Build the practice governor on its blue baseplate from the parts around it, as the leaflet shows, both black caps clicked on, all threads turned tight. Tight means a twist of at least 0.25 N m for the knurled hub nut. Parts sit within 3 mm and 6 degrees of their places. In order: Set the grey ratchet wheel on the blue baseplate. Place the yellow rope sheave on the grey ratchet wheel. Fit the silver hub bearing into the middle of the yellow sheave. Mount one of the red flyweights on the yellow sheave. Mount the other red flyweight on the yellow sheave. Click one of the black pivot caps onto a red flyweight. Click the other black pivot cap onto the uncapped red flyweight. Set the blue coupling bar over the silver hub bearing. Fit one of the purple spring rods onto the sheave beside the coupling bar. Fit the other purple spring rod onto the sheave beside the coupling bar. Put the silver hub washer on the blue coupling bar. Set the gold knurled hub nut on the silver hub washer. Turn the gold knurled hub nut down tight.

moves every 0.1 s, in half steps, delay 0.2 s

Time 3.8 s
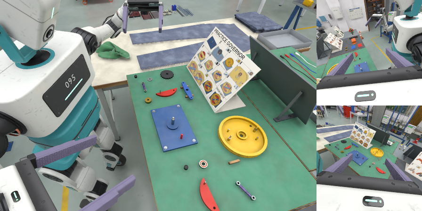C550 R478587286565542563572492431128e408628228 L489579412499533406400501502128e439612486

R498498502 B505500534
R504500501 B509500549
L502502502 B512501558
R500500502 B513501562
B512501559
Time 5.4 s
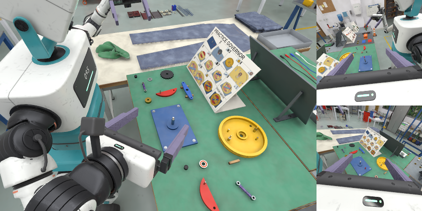C550 R504587312544542579589491455128e454627236 L476579435527533410404502472128e407612491

E509535
hold
hold
hold
hold
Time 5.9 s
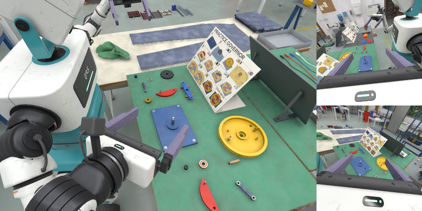C550 R504587312544542579589491455128e454627236 L476579435527533410404502472128e407612491

hold
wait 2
L505510505500500500480
L511524510502498500500
L519544519
L526560526502496500500
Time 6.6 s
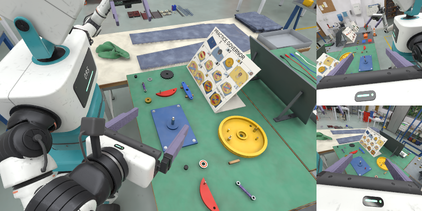C550 R504587312544542579589491455128e454627236 L478582436528534410404502471126e407613491

L533576536504494503500
L538586539506494503500
L540590539506494503500e489510494
L538590541506494503500e488506496
L538590541506494501500e494504497
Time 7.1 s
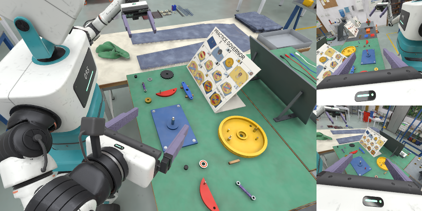C550 R504587312544542579589491455128e454627236 L486602445531537412405501467108e404618489

L540590541506492501500
L540590541506492503500
L538590539508492503500
L538588539508492503500
L538590539506492503500
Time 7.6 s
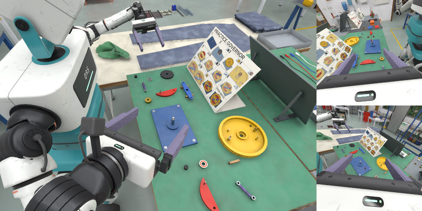C550 R504587312544542579589491455128e454627236 L498630457535542416408501461108e405619488

L538590539506492503500
L538592539508492503500e523492506
L536592538510490504500
L535590536510488504500
L530582529508488503500
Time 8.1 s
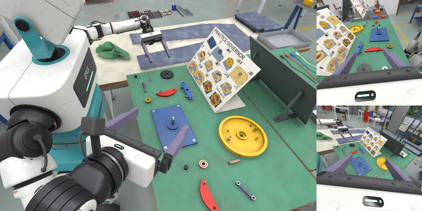C550 R504587313544542579589491455128e454627236 L507653467539547421410500456108e412618490

L523570522507490505500
L514548512507492505500
L507530507508492503500
L502516502
hold
